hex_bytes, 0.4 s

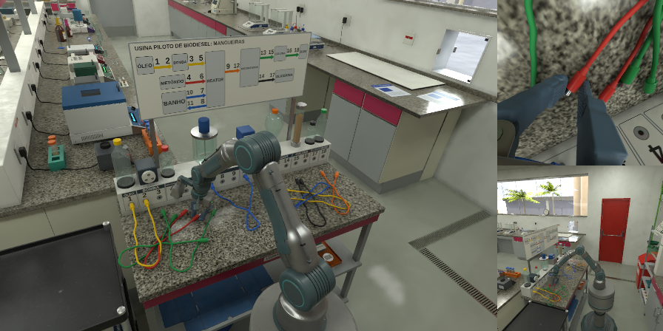R -192 948 1031, -20 97 13, -93 -23 29, 23. Base. Camera 962, 2 55 83, 100 -4 0

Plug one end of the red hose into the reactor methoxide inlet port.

8E78007EB800800800C10800800800
